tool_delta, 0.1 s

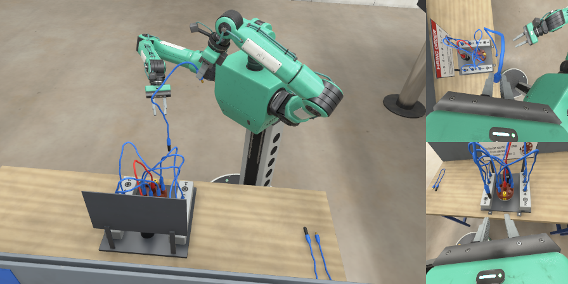R -200 906 1216, 13 68 -72, -99 1 -17, 34. L -17 593 1029, -40 91 14, 33 0 94, 15. Base. Camera 1219, 3 66 75, 100 -4 0

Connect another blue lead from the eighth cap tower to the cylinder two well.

R500500500500500500500 L499500499500500500485 B500500500
